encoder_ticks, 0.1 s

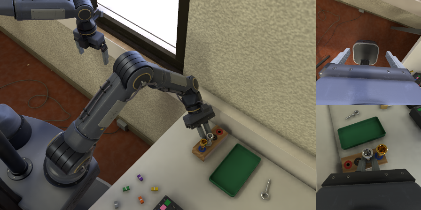R joints 8 42 -25 87 126 -61 -54, 417 -543 63, -31 -61 -73, -89 46 0, 15. L joints -38 35 -3 80 -15 77 41, 446 -15 229, 0 0 -100, 0 -100 0, 110. Torso joints 412. Camera -206 -678 1092, 52 30 -80, 49 -87 0
2140,2524,1769,3039,3477,1358,1439,15,1615,2447,2018,2963,1876,2924,2511,110,412

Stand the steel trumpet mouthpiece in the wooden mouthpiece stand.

2141,2525,1768,3039,3476,1360,1440,30,1616,2448,2018,2962,1876,2924,2511,110,412
